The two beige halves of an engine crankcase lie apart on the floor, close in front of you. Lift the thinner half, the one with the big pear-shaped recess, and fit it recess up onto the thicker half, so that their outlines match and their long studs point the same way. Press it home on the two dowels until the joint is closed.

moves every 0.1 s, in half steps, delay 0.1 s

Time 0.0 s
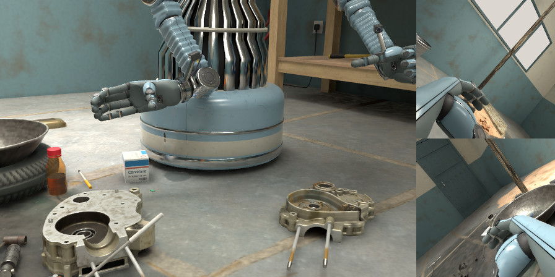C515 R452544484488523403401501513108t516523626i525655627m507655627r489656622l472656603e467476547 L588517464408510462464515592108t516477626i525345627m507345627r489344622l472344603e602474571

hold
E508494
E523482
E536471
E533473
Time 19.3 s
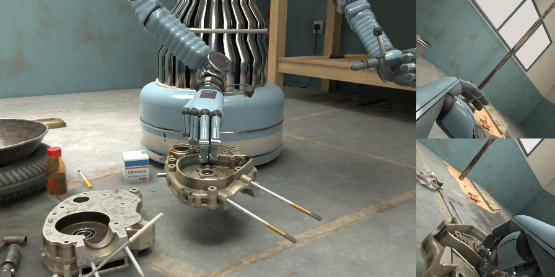C515 R501566455494599486489485402000t516581626i525596628m507595627r491565558l478562551e454475518 L588519464408510462464515592108t516477626i525345627m507345627r489344622l472344603e603476571

hold
hold
R489494497
R478494493498502500500
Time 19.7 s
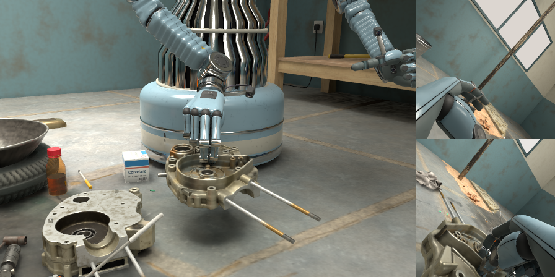C515 R501566455494599485488484402000t516581626i525596628m507595627r491565558l478562551e455476518 L588519464408510462464515592108t516477626i525345627m507345627r489344622l472344603e603476571

R464494486498504500500
R452492483498506500500
R435490479496508501500
R424488478496508501500
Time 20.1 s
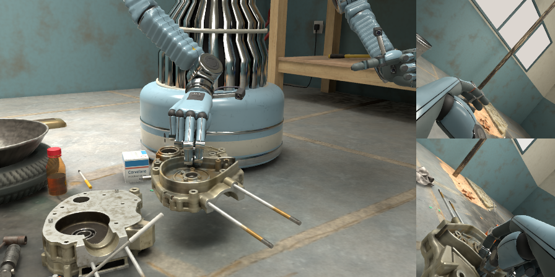C515 R492566452493599484485483403000t516581626i525596628m507595628r491565558l478562551e452474517 L588519464408510462464515592108t516477626i525345627m507345627r489344622l472344603e603476571

R413484474496510501500e462478489
R404482472496510501500e460476487
R401486473496510501500e465478490
R402494477494510501500e475482492
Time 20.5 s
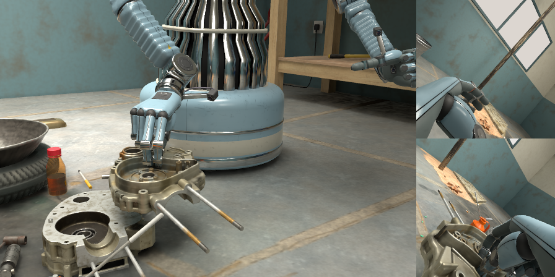C515 R472564446491598482478481404000t516581626i525596628m507595628r491565558l478562551e444469516 L588519464408510462464515592108t516477626i525345627m507345627r489344622l472344603e603476571

R411504481494510501500e488490493
R420512485496510501500e498502492
R435516487498508500500t501514494m499490494
R451516492498506500500
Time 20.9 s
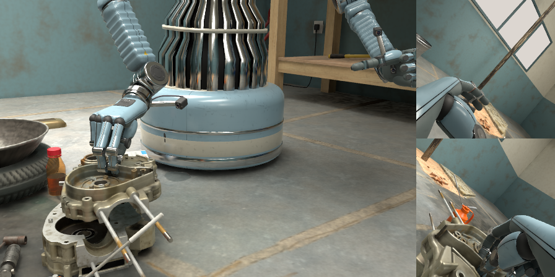C515 R452568442490598480471478407000t516581626i525596628m507595628r491565558l478562551e442467514 L588519464408510462464515592108t516477626i525345627m507345627r489344622l472344603e603476571

R466510494
R479504499499502502500
R489498499
hold
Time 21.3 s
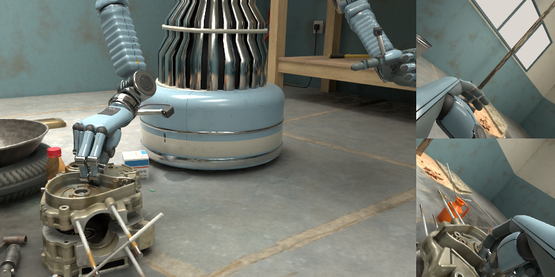C515 R446571440489597480470477407000t516581626i525596628m508595627r491565558l478562551e444469512 L588519464408510462464515592108t516477626i525345627m507345627r489344622l472344603e603476571

R498494500
hold
hold
hold
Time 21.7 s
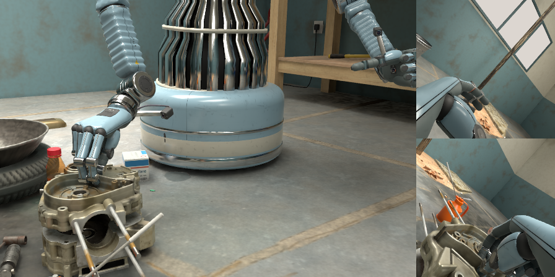C515 R445572440489597480470477408000t516581626i525596628m508595627r491565558l478562551e445469512 L588519464408510462464515592108t516477626i525345627m507345627r489344622l472344603e603476571

hold
hold
R498490500
hold
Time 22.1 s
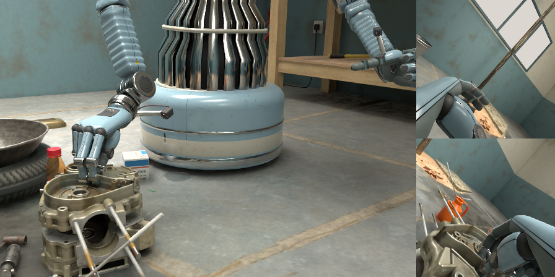C515 R445572440489597480470477408000t516581626i525596628m508595627r491565558l478562551e445469512 L588519464408510462464515592108t516477626i525345627m507345627r489344622l472344603e603476571

hold
hold
Rt502514494i499490495m498490495l501500504
hold
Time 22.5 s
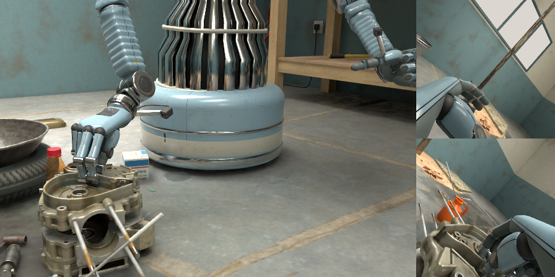C515 R445571440489597480469477408000t516581626i525596628m508595627r491565558l478562551e444469512 L588519464408510462464515592108t516477626i525345627m507345627r489344622l472344603e603476571

Rl501500504
Rl501500504
Rl501500504
Rl501500504
